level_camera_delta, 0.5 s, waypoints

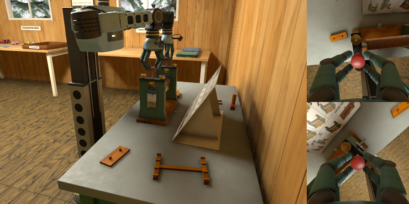R -2 206 982, 0 100 -2, -89 0 -46, 24, tips 19 -20 131, 19 20 131, -19 20 131, -19 -20 131. L 81 207 1270, 1 100 0, -39 0 -92, 24, tips 19 20 131, 19 -20 131, -19 -20 131, -19 20 131. Base. Camera 481, 0 36 93, 100 -1 0

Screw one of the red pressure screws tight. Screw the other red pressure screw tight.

R500501500500356501499t500500500i500500500m500500500r500500500 L500499500500357500499t500499500i500500500m500500500r500500500 B500500500
